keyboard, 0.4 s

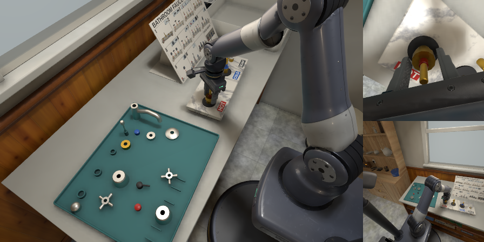R 105 676 618, -1 100 0, -45 0 89, 44. Base. Camera 749, -1 81 59, 100 2 0

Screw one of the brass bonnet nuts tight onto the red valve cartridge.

> i1 q51
